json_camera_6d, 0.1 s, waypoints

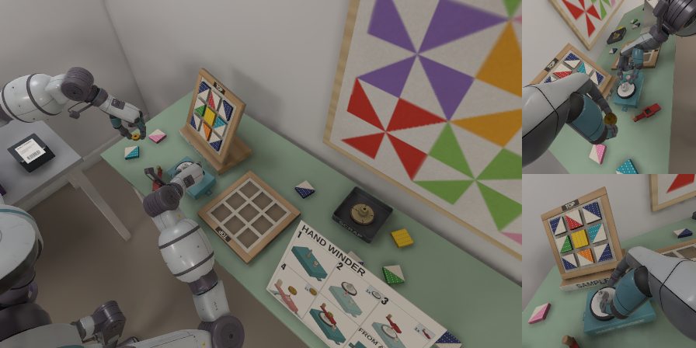R -281 -17 1257, -33 -18 93, 90 -37 24, 18, tips 22 32 153, 23 86 154, 9 56 79. L -461 -143 1235, 3 58 82, -100 2 2, 12, tips 22 -35 153, 24 -79 154, 9 -56 78. Base. Camera 1099, -2 -58 -81
{"right": {"position": [-0.281, -0.017, 1.257], "rotation": [-0.300, -0.910, -0.287, 0.895, -0.372, 0.245], "gripper": 0.018, "thumb": [0.022, 0.032, 0.153], "index": [0.023, 0.086, 0.154], "middle": [0.009, 0.056, 0.079]}, "left": {"position": [-0.461, -0.143, 1.235], "rotation": [0.002, 0.818, -0.576, -1.000, 0.017, 0.020], "gripper": 0.012, "thumb": [0.022, -0.035, 0.153], "index": [0.024, -0.079, 0.154], "middle": [0.009, -0.056, 0.078]}, "base": [0.000, 0.000, 0.000]}

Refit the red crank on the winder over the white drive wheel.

{"right": {"position": [-0.292, -0.014, 1.212], "rotation": [-0.174, -0.949, -0.262, 0.968, -0.213, 0.130], "gripper": 0.028, "thumb": [0.021, 0.025, 0.153], "index": [0.022, 0.091, 0.154], "middle": [0.009, 0.056, 0.086]}, "left": {"position": [-0.461, -0.142, 1.235], "rotation": [0.006, 0.817, -0.577, -1.000, 0.018, 0.015], "gripper": 0.000, "thumb": [0.023, -0.048, 0.150], "index": [0.025, -0.067, 0.151], "middle": [0.009, -0.055, 0.079]}, "base": [0.000, 0.000, 0.000]}
